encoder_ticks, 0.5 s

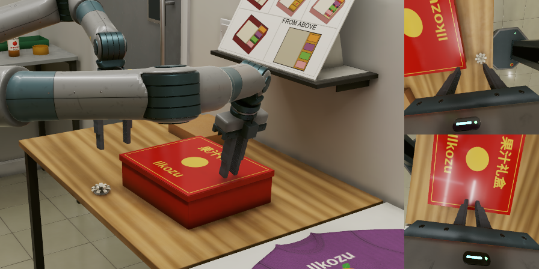R joints 103 55 -109 89 -69 75 -64, 637 -357 118, -1 26 -96, 100 6 0, 21. L joints 105 7 -101 111 -79 77 14, 461 -73 137, 1 0 -100, -100 -5 -1, 69. Torso joints 706. Base. Camera -214 -1501 714, 53 78 -33, 83 -55 2
3222,2675,809,3061,1268,2900,1319,21,3246,2126,904,3305,1149,2922,2209,69,706,0,0,2048

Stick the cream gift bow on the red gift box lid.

3182,2701,845,3020,1346,2887,1241,21,3197,2101,859,3370,1070,2879,2306,69,706,0,0,2048
